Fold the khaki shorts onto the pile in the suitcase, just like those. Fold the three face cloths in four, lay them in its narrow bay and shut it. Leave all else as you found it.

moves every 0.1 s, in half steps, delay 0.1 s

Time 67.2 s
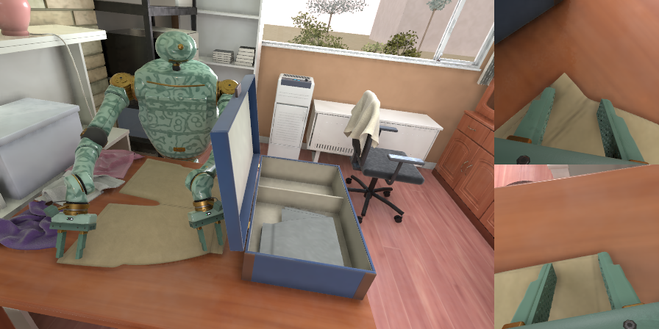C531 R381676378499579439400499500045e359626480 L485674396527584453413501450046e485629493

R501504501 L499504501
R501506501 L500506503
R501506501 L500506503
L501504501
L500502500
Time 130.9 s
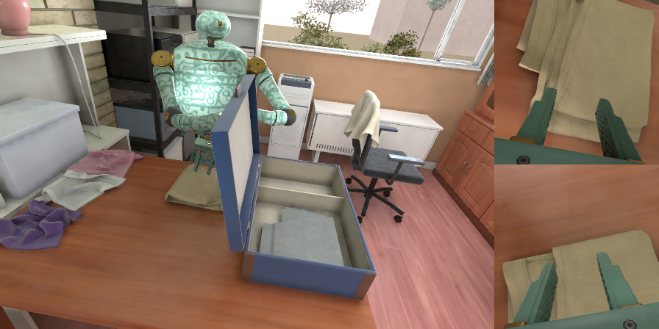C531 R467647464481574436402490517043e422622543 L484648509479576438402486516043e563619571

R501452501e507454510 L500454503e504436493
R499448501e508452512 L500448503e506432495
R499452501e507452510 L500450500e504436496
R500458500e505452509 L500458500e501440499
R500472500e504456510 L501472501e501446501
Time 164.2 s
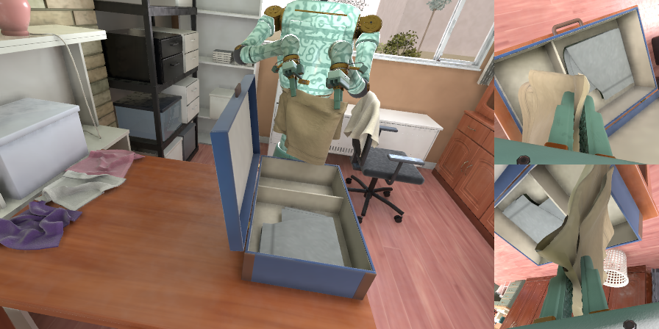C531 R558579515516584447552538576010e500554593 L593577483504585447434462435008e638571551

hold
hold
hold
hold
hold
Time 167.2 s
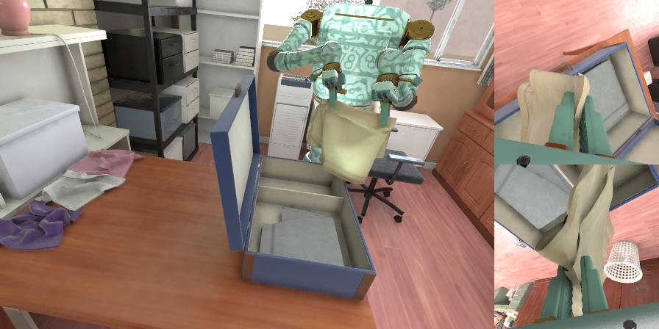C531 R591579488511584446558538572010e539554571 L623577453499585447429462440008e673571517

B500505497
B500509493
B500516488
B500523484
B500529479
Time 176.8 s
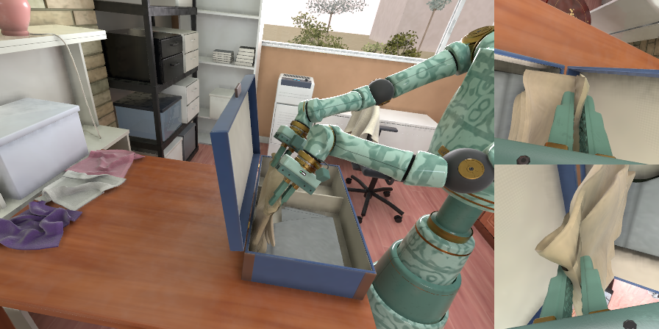C531 R534615430454579459586551501010e624557481 L528613382448579468415451516008e617563360

R531526495 L533524494
R531524495 L531524495e518520481
R528522495 L527522497
R520516498 L520516498
R513510499 L513510499
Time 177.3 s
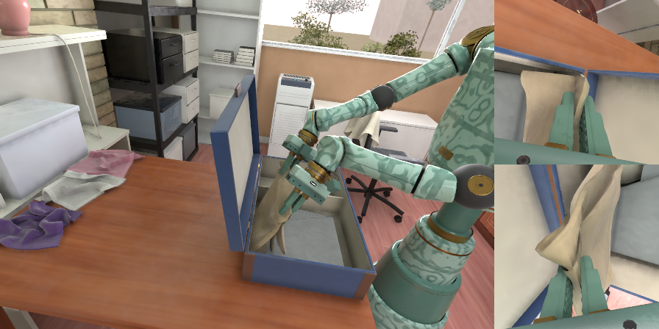C531 R542622429454579459586551501010e629563485 L536620381448579468415450516008e623570355

hold
hold
L501498499
hold
hold
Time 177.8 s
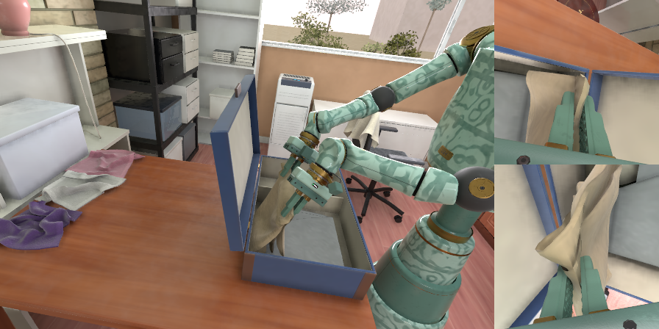C531 R542623429454579459586551501010e630564486 L537621381448579468415451516008e624570355

hold
hold
hold
hold
hold
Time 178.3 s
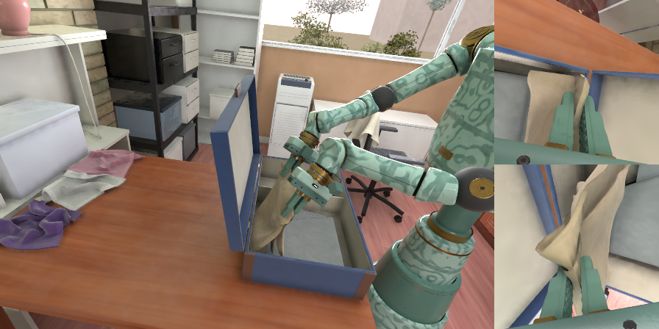C531 R542623429454579459586551501010e630564486 L537621381448579468415451516008e624570355

R506502500 L506502500
R511506498 L513506499
R521512497499500499500 L521510497500500500500
R530516497 L528514495500500497500
R535518497500498497500 L536520494
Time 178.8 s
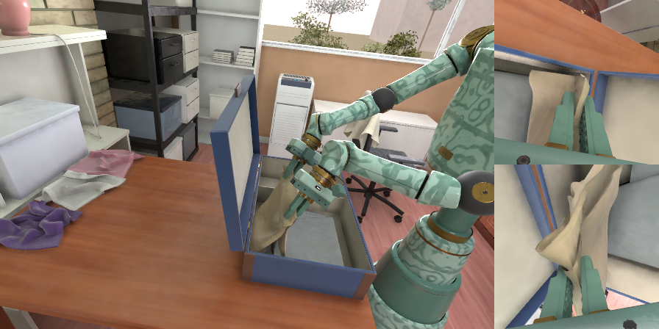C531 R546625428454579458586550501010e632566487 L540623381449580468414451516008e626573353

R540522496 L540522496500500497500
R538522494499500496500 L540524496499500496500
R541524494 L540522493
R538524494499500496500 L538522494500500497500
R540524493499500496500 L541524494499500496500
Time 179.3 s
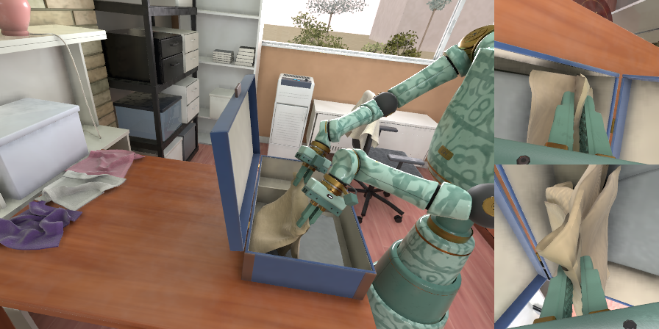C531 R556632427457580458588547501010e638571490 L550629380451581468413454516008e633578350

R538524494500500494500 L540526496499500496500
R540526496500498494500 L540526496499498496500
R540526496499498493500 L538526494499498493500
R538524494497500494500 L538524494499500493500
R538526494500500494500 L538524494499500493500
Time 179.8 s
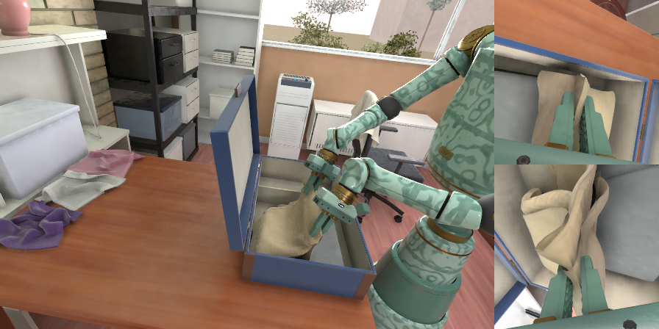C531 R566638426462582457591543501010e643574492 L561636378456583467410459516008e640581348

R538526494500500494500 L538526494500500494500
R537526496499500493500 L538526494500500494500
R534524496499500493500 L537526496499500493500
R534526496499500493500 L534526496499500493500
R531526495499500493500 L530524497499500493500
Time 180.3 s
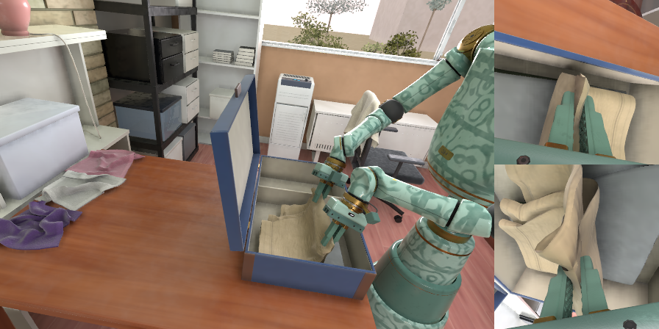C531 R576645425467584457593537501010e647577492 L570643377461585466408464517008e645584347

R527524497499500493500 L527524497499500493500
R526524495499500493500 L526526498500500492500
R523526498499500493500 L523526498500500492500
R521526499497500491500 L521524497497500491500
R521524497499500490500 L521524497497500491500
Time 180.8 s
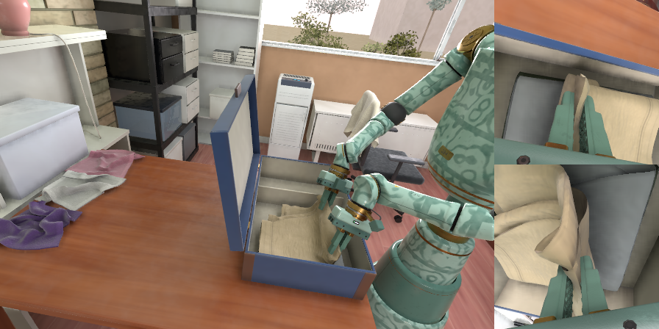C531 R582652424471585456595532500010e649579492 L576650377466588466406470517008e647585347

R521522497500500492500 L521524497500500492500
R520522498499500493500 L521524497500500492500
R517520498499500493500 L519520496499500493500
R514514498 L514514498499500496500
R508508500499498496500 L510508499499500496500
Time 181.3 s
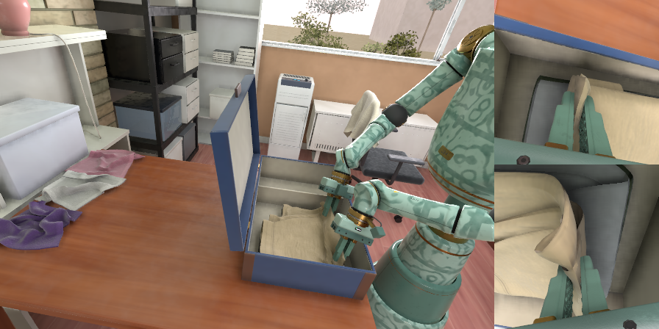C531 R587658423477587456597525500010e650580489 L581656376472589465404477517008e649586348

R506504500
hold
hold
hold
R503498500501500499500 L501498499500500500506
R503500500500500497510 L503500500500500497510
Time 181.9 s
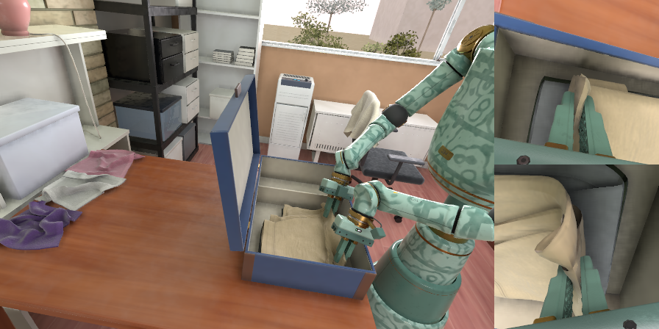C531 R588659423479587455597524500010e650580489 L582656376473590465404478517009e649586348

R506500500499500496506 L507500499499500496507
R510498499499500493513 L508498500499500493512
R510498499499500490500 L510498499499500490500
R510498499499500490513 L510498499499500490520
R511496498499500490500 L510498499499500490500
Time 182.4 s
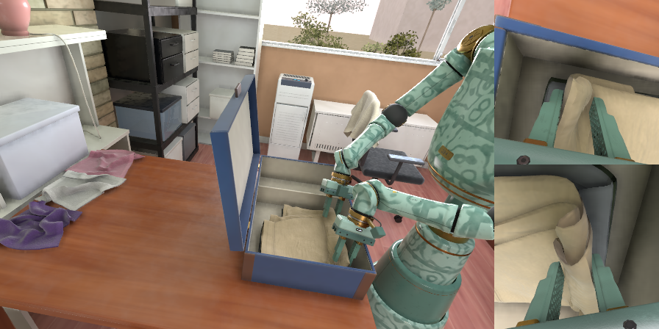C531 R590658423484588455598517500038e649579489 L584656376479591464403485518037e649586349

R511496498499500490506 L511496500499500490507
R510496499499500490500 L510496499497500491500
R508496500497500491500 L509496497497500491500
R506496500499500493500 L506496497
R503498500 L504498499500500497500
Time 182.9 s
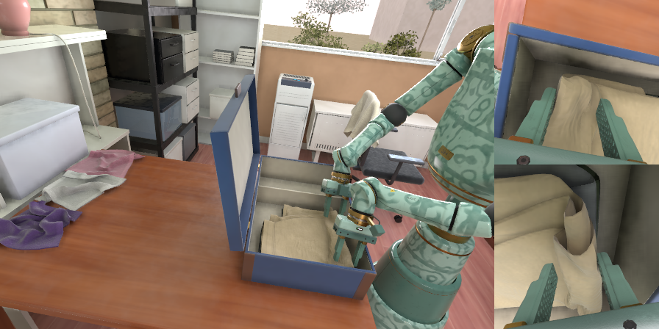C531 R592658423492588454600509500044e649579489 L586655375486592463402492518044e649586351

L503500500
R503500500500500500503 L501500501499500499503
L501498501
hold
R500498500
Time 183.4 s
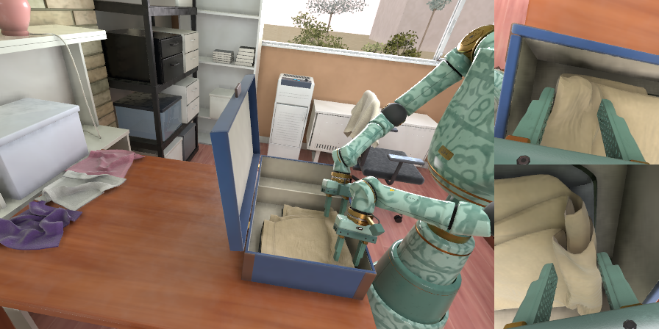C531 R592658423492588454600509500044e649579489 L587655376487592463402493518047e648586351

hold
hold
hold
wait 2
R500496500 L500496500e496498493
R501490499500500500503 L500490500501500501503
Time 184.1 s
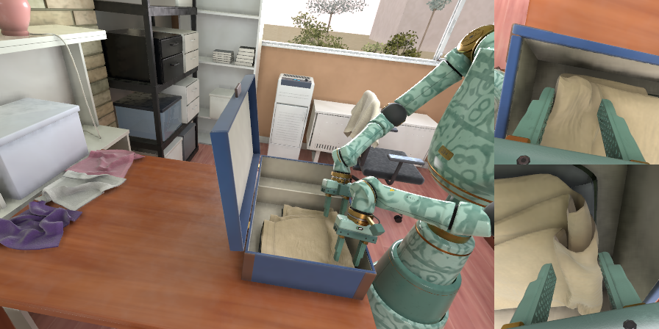C531 R592657423492588454600509500047e649579489 L587655376487592463402493518047e648586351

R503482500 L500482500
R503474500 L503476500
R503470500 L503468500
R503466500500500500505 L501464499499498499504
R500460503 L497460497
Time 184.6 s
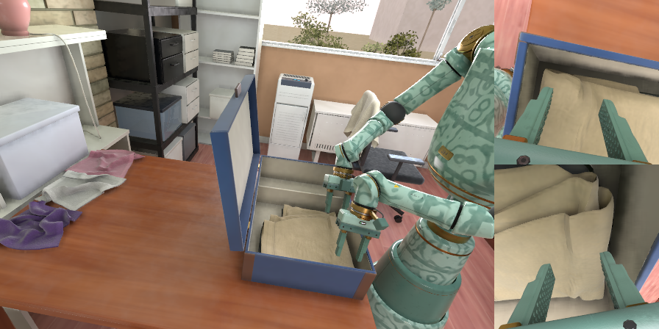C531 R592652423492588454600509499055e649578492 L587649376486592463402493518054e650586349

R496454507500500500507 L494456497500500500508
R490448512 L487448495500500503500
R485442516500500503509 L480442494500500503508
R479434522 L472434493500500503500
R475430526500498503508 L468428492501500504509
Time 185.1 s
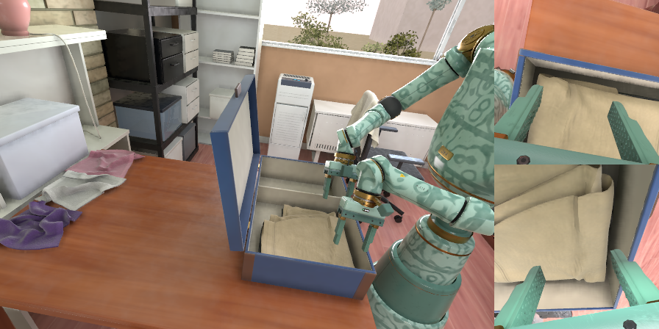C531 R589636427490588454599511499071e647574500 L583634374485592463402491518070e650586351

R471426527501498504500 L466426490500500506500
R472426529501500504507 L465426489500500506506
R474428527500500506500 L465428489
R476438525 L471438492498500504503
R481456518500500503500 L479456495
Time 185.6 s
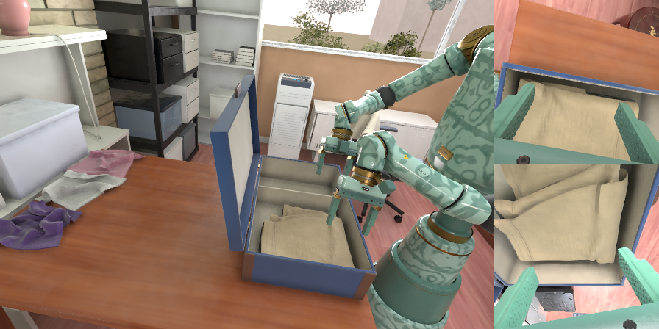C531 R581618434487588454599515499086e642567508 L574616371482591464402487518088e645584356

R488472511 L487472495
L493488496
R500496500500500500503
hold
L501498501501500501500
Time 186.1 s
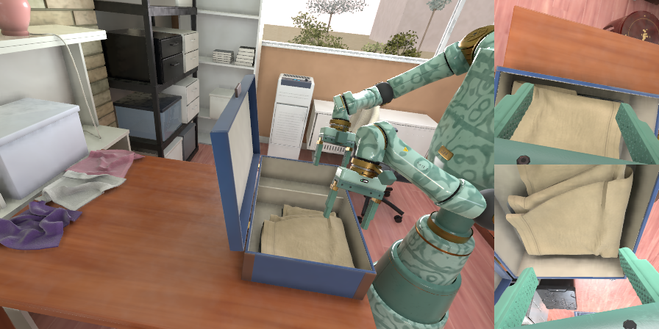C531 R580614435486588454599516499089e641565509 L572612371481591464402487518088e644584357

hold
hold
hold
L500500500500498500500
L497496500501494504500e496498490
L491490503507488513500
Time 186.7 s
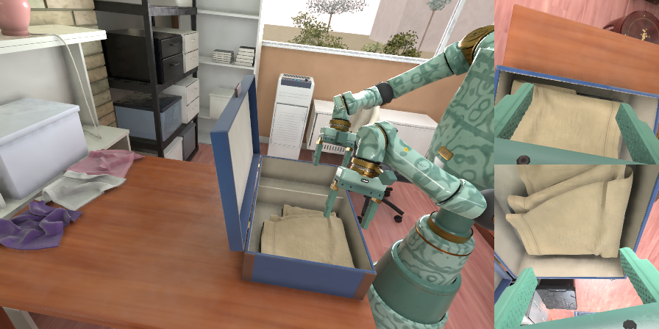C531 R580614435486588454599516499089e641565509 L572612371480591464402485516088e644584356

L484484506512482522500e490496471
L481478509517474528500e484492460
L480474513524466532500e482488451
L481472518530462535500e481486447
L485472522536458535500e480482440
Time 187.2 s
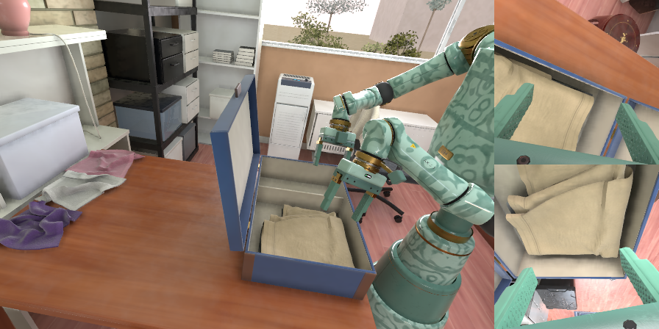C531 R580614435486588454599516499089e641565509 L566606374464589472410460486088e640581346

L495474524543456531500e481478433
L503478524550454527500e481472427
L516486523552452520500e486470426
L528494521552452512500e487466427
L540500517551454505500e491464429
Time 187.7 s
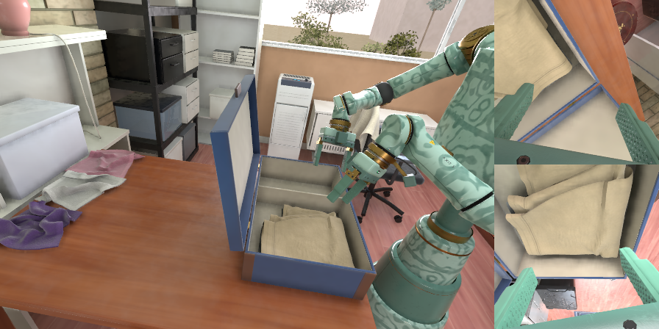C531 R580614435486588454599516499089e641565509 L568601379451587490438458434088e636574328

L546506512548454499500e494462432
L549510506543456493500e495462439
L551512502539460489500e498464445
L548512499532466487500e502470455
L543510496526470487500e504474463
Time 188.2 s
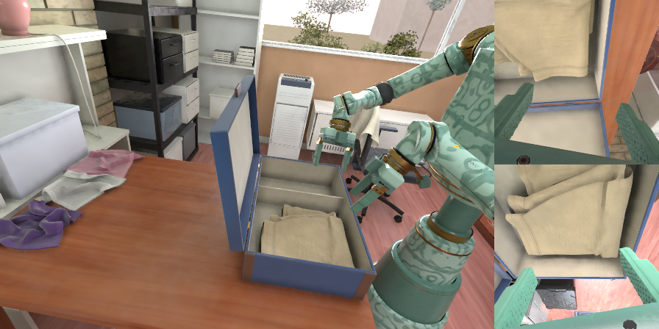C531 R580614435486588454599516499089e641565509 L580604381455589505468489406088e636565313

L534508496519478488500e502480473
L521504497512486492500e501486483
L510500499
hold
hold
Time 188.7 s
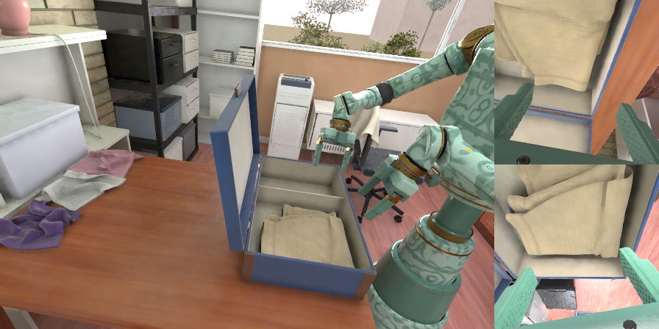C531 R580614435486588454599516499089e641565509 L585605381459591509479500402088e637562309

L500500500
R499498501501496501500
R492498500508486506500
R483498499517468512500e481498474
R472494499526450519500e475502455
R467492500533434521500e468502442
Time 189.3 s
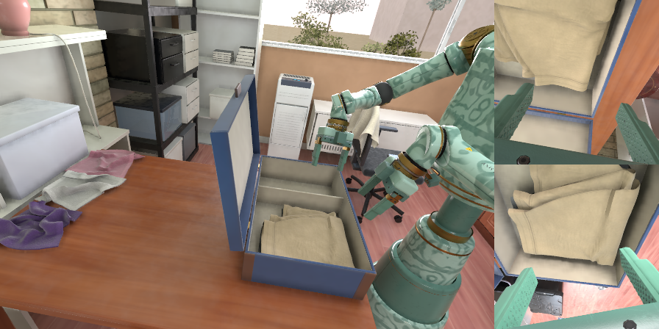C531 R576614435488591461595522523089e638565504 L585605381459591509479500402088e637562309

R466486502540420520500e462498429
R467480500542410519500e460496422
R475478499539406513500e465492421
R482476498538408506500e469488422
R487476498531420501500e474486431
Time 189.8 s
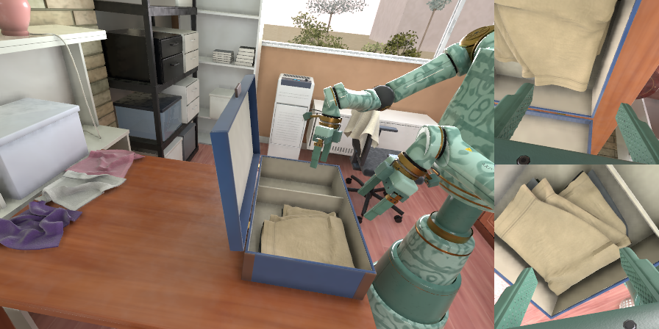C531 R569609435496599488544513589089e629563485 L585605381459591509479500402088e636562309

R492478497524434499500e482488446
R496484498517454498500e490490463
R500492500509476497500e494494479
R500498500503492500500
hold
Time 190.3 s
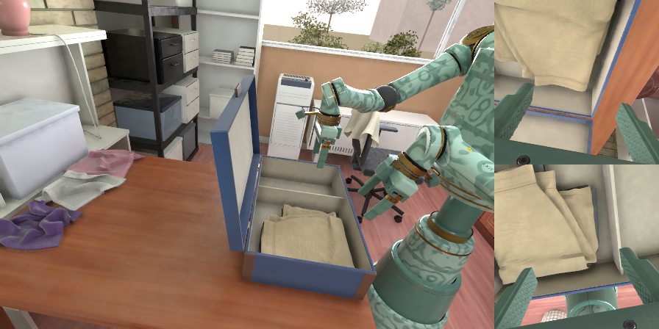C531 R568606434500600500509500600089e626561476 L585605381459591509479500402088e637562309

hold
hold
B499498502
B497495506
B494490511
B491485516
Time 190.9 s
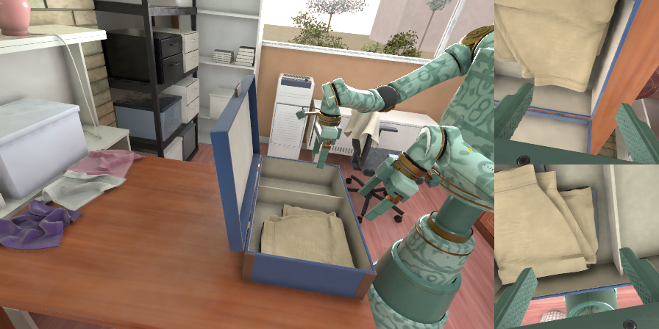C531 R568606434500600500508500600089e626561476 L586605380460591508480500402088e638562309

B489481521
B487478525
R501498501 B485474530
B482470534
B480466538
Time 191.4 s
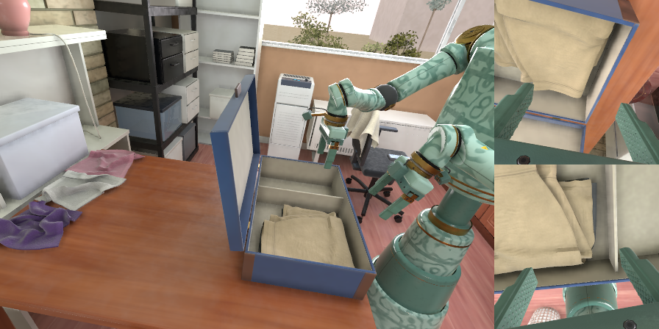C531 R574606434500600500499500600089e629561483 L597605382459591505489500401088e658562318

B479463540
B478460543
B477458546
B476456548
B475455550
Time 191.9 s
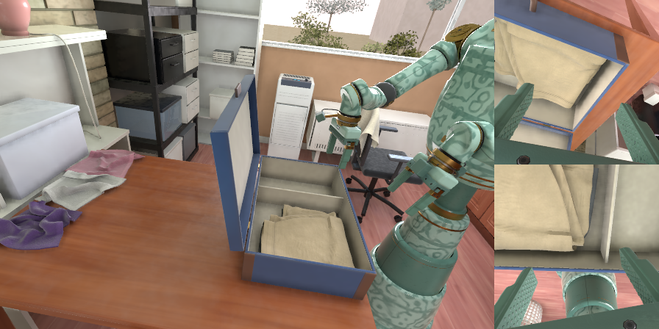C531 R585606436500600500483500599089e631561493 L616605388459591498505500400088e687562334

B474454551
B474453551
B474452553
B475453552
B474454551
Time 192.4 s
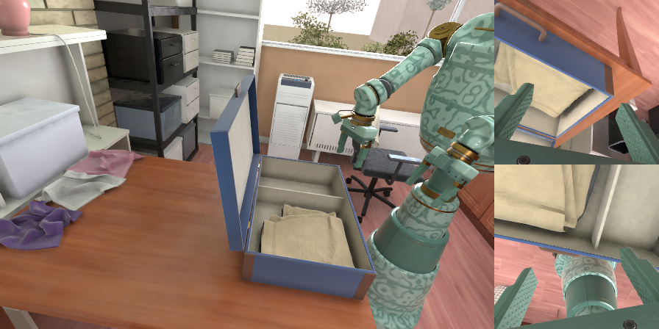C531 R598606441500600500465500594089e632561504 L637605399460591490524500403088e717562360

B474454551
B476456548
B477458546
B478461543
B479463541
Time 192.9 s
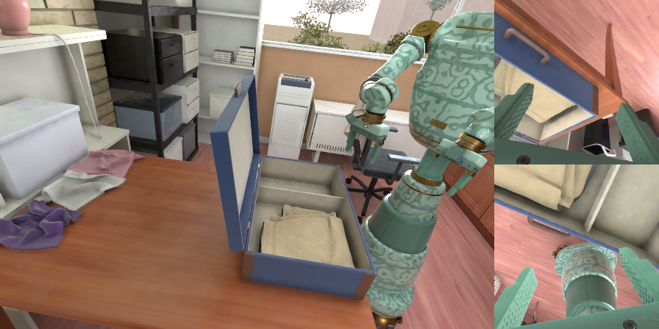C531 R608606447500600500449500586089e631561515 L654605413462591483541500409088e740562388

B481466537
B482469534
B484473531
B487478525
B489481521
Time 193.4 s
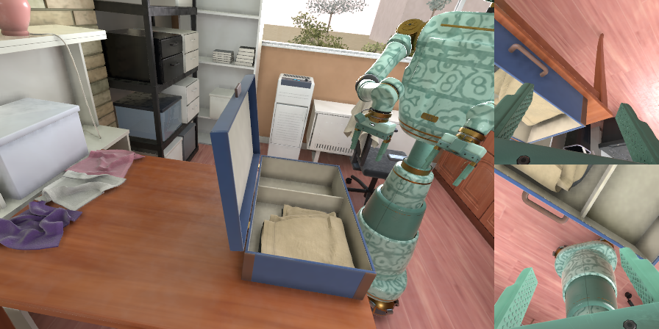C531 R615606452500600500438500579089e629561523 L665605425465591478552500415088e752562409

B491485517
B494490512
B496494506
B498497503
B499496503
